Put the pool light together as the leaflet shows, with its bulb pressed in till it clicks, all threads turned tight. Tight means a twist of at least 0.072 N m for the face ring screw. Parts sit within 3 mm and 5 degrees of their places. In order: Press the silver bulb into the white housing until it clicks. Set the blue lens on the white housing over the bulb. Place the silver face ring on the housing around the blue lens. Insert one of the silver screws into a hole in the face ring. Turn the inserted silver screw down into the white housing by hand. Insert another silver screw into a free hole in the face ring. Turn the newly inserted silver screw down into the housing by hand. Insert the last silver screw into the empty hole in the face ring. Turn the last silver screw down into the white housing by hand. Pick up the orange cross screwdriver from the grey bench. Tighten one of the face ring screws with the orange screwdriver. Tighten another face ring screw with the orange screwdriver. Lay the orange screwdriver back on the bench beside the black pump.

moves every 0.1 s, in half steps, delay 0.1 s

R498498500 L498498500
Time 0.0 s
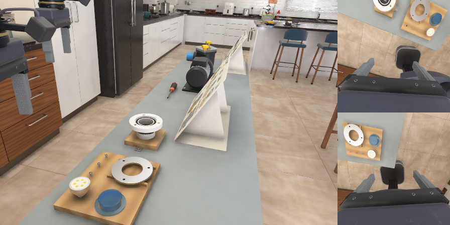C526 R441550336500600500498500400110e385478282 L425543430500600500499500400110e348470432

B501502500
B502508498
R498500500 B505515496
B507523495
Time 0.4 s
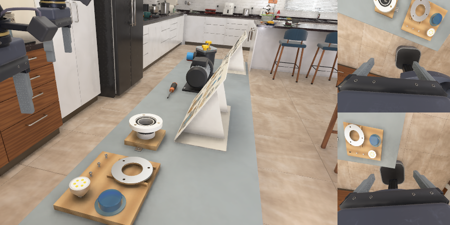C526 R441549337500600500498500400110e386478283 L426543431500600500498500400110e349470433

B510531493
B512537492
B514544490
B515550489
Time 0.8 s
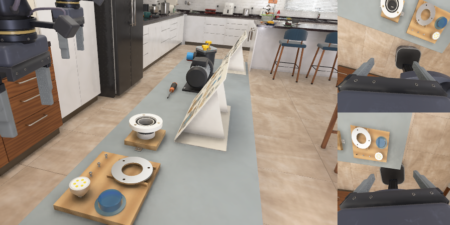C526 R446550349500600500496500400110e389478294 L433543443500600500496500400110e355470445

B517554488
B519559487
B520562486
B521566485
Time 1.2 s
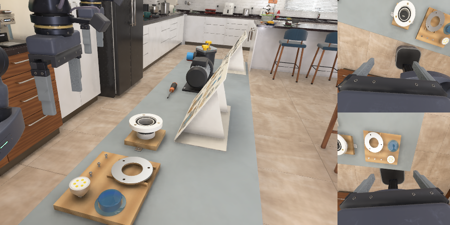C526 R453550368500600500492500400110e394478315 L444543463500600500493500400110e366470467

L498500502 B522568484
B522569484
B522569484
B522568485
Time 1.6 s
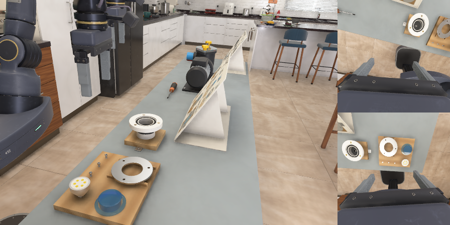C526 R464550392500600500488500401110e402478341 L459543487500600500488500401110e381470494

B521567485
B520563486
B519559487
B518555488
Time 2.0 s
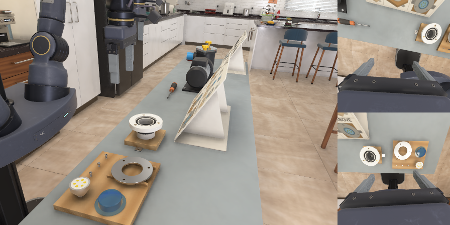C526 R475550414500600500483500401110e411478366 L475543510500600500484500401110e397470520

B516550488
B514544490
B512537492
B510531493
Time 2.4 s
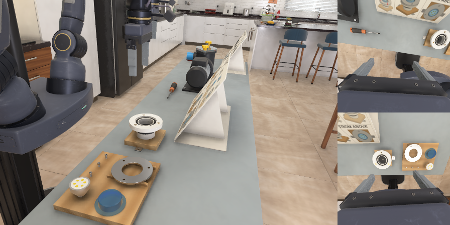C526 R484550430500600500480500402110e419478385 L487543525500600500480500402110e410470539

B507524494
B505516496
B502508498
hold
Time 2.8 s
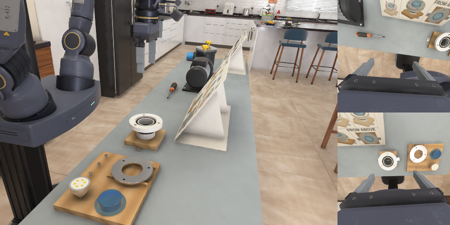C526 R488550437500600500479500402110e423478394 L492543532500600500479500402110e417470549

hold
hold
hold
R488512480500500500460 L484516480500500500460
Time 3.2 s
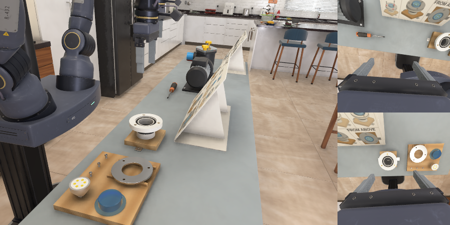C526 R488550437500600500478500402110e423478395 L492543532500600500479500402110e417470549

R476526458 L466536458500500500460
R464538438500502500500 L452550442500500500460
R458546430 L450554436
R456552424500502500500 L456548444500500500460
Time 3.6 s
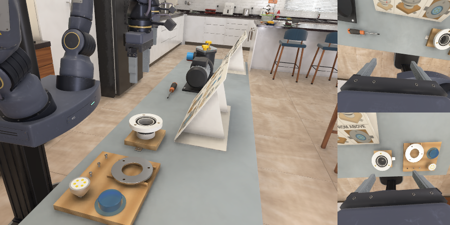C526 R483556427500600500478500403099e418477391 L485552523500600500479500402090e415470550

R456554422 L466538456500500500467
R456552422500502500500 L482520476
R456552422
R454552422500502500500 L496500500
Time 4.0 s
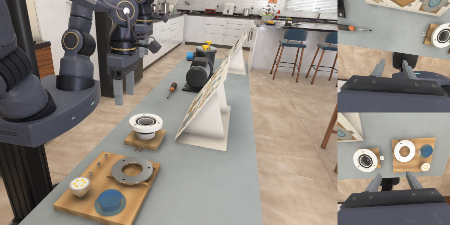C526 R474568410500600500477500403070e408476387 L480559515500600500479500402050e416470549

R454552422
R456552422500502500500
R458552422498504500500
R456552424
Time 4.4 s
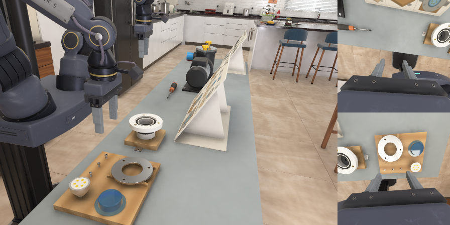C526 R464580393500600501475501403070e401476385 L479559515500600500479500402050e416470549

R454552424
R458556426500502500500 L498498502
R462558432
R472558452e512522468
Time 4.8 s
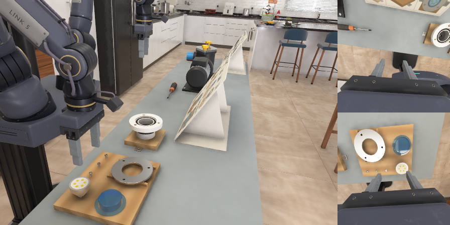C526 R455592376500600501474500404070e400477381 L479559515500600500479500402050e416470549

R482554472
R492532488
hold
hold
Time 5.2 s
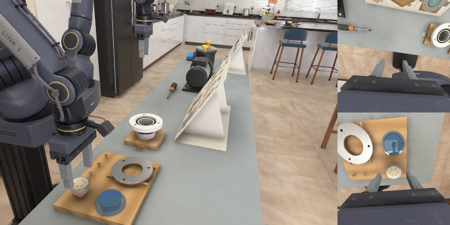C526 R452602371499600500474500404070e403482375 L480559515500600500479500402050e416470549

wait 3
R498498502
hold
hold
R498498500
hold
hold
R498514502
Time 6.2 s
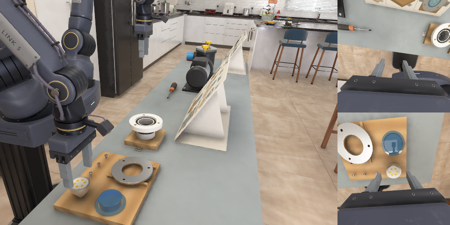C526 R452601371500600500473500404070e403482375 L479559515500600500479500402050e416470549

R496530502
R496538500
R496534502
R498520502500502498500 L496498502
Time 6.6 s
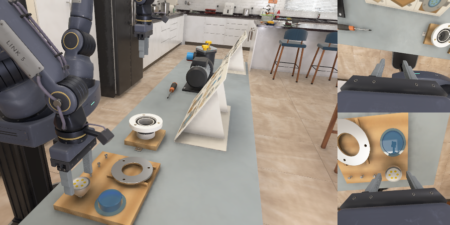C526 R452608371499600500473500404070e407484373 L480559515500600500479500402050e416470549

hold
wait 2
R498500500500500500460
R498500500500500500460
R498498500500500500460
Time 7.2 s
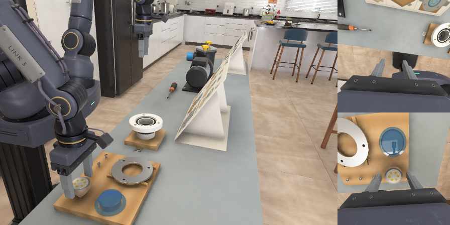C526 R452609371500600500473500404070e408485372 L479558515500600500479500402050e416470550

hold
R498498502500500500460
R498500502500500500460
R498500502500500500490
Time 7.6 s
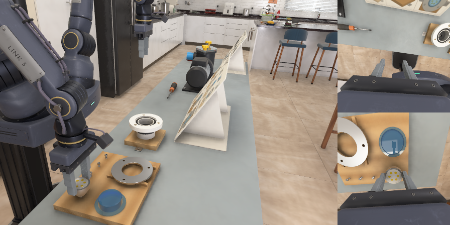C526 R452609371500600500473500404049e408485372 L479558515500600500479500402050e416470550

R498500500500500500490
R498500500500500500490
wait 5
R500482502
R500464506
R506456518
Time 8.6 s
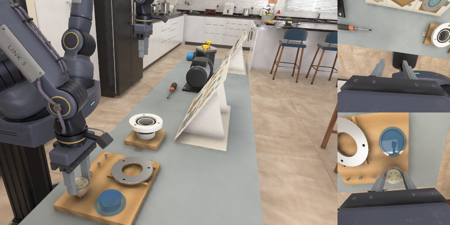C526 R452608371500600500473500404048e407485373 L479558515500600500479500402050e416470550

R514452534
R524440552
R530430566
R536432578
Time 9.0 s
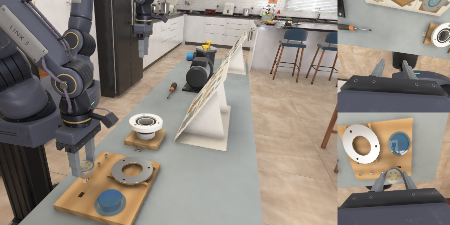C526 R455598377500600500473500404049e403480378 L479558515500600500479500402050e416470549

R538446584
R542462592
R544476598
R547488602
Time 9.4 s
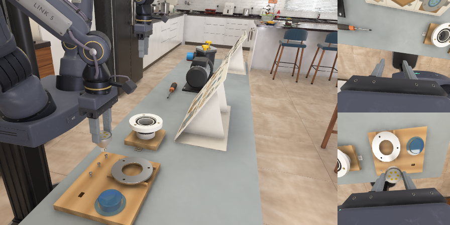C526 R463586395500600500473500404048e404477384 L479558515500600500479500402050e416470549

R547496602e566516510
R545500602
R544500600
R544498600
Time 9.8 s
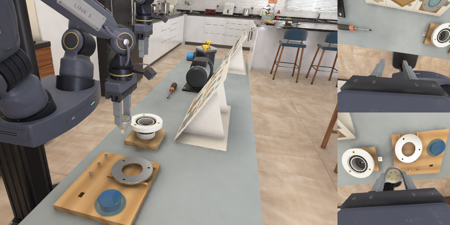C526 R474584417500600500472500404048e418480387 L479558515500600500479500402050e416470549

R547498600
R545504600
R542512592
R526534558
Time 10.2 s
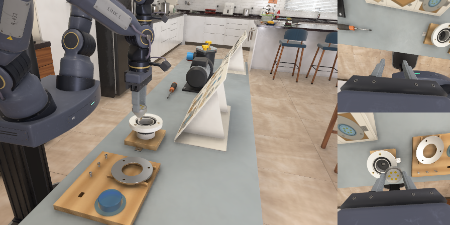C526 R484585439500600500473500404048e433484396 L479558515500600500479500402050e416470550

R510550524e540528514
R500538502
hold
hold
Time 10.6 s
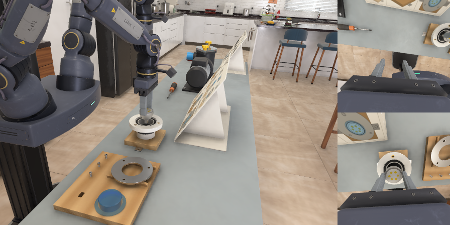C526 R488593447500600500473500404048e442489401 L479558515500600500479500402050e415470550

hold
hold
hold
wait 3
R498514498500498500500
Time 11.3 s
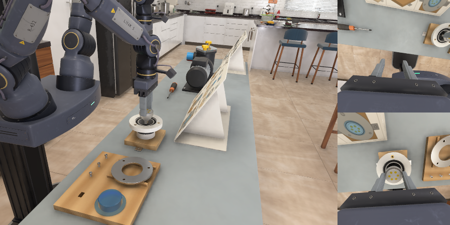C526 R488593447500600500473500404048e442489401 L479558515500600500479500402050e415470550

R498526498
R498526498
R498520500
R498518500
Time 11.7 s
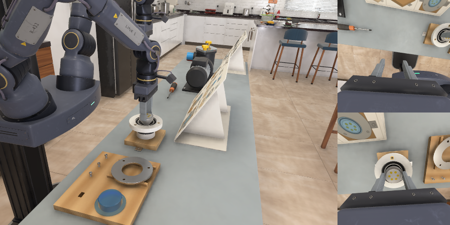C526 R488598446500600500473500404048e444491402 L479558515500600500479500402050e416470550

R498516498
R498516500
R498520500
R498526498
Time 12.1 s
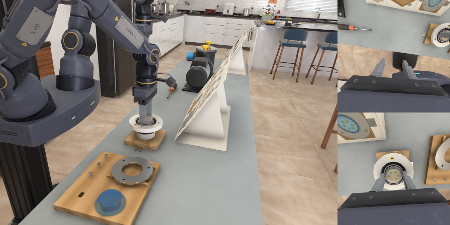C526 R487600446500600500473500404048e446492402 L479558515500600500479500402050e416470550

R500530498
R500530498
hold
hold
R498510498
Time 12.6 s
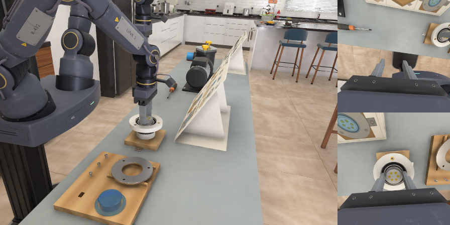C526 R487601447500600500474500404048e446492403 L479558515500600500479500402050e416470549

R498494498
R498492498
hold
hold
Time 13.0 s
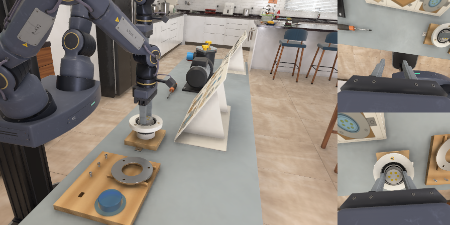C526 R487601447500600500474500404048e446492403 L480559515500600500479500402050e416471550

hold
R500492498500500500526
hold
hold
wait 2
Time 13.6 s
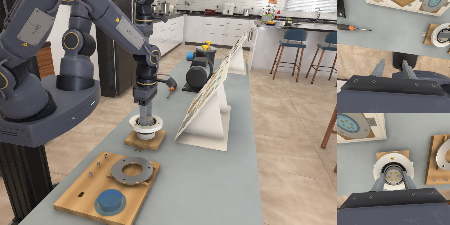C526 R487601447500600500474500404048e446492403 L479558515500600500479500402050e415470550

hold
R498494498500500500504
R496472490
R492452474
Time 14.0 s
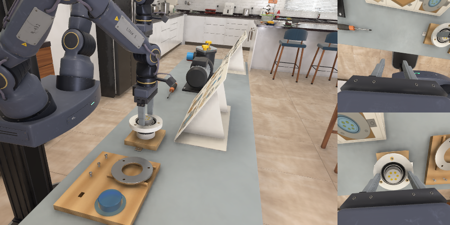C526 R488599446500600500473500404078e445491402 L479558515500600500479500402050e415470550

R486456442
R482474414e452482446
R479488396e450488442
R477496392e450490448
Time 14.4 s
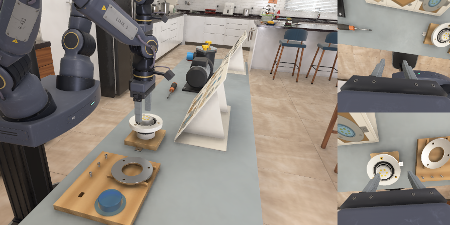C526 R485591435500600500474500404078e436487395 L479558515500600500479500402050e415470550

R477500394e452492454
R477500396e454494460
R479498394e454496464
R477498394e456498468
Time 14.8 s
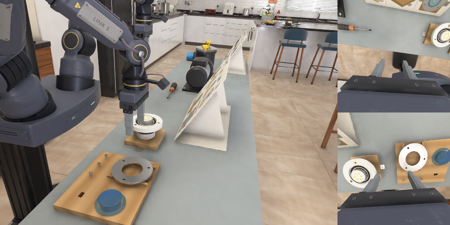C526 R481591412500600501474501404078e425485384 L479558515500600500479500402050e416470550

R479500396e460498470
R477500392e462500472
R477502392e468504474
R480508398e476508476
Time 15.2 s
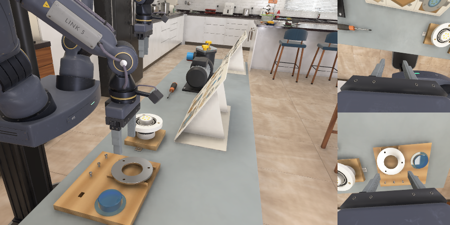C526 R477591389500600501474501404078e416484377 L479558515500600500479500402050e416470550

R480530404e490518470
R484550418e504528468
R488558442e516532470
R492554466498502500500e518530476
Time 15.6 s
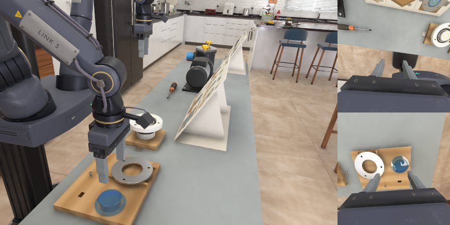C526 R473596370500600501474501404078e413488371 L479558515500600500479500402050e416470550

R496532486
R498510498
hold
hold
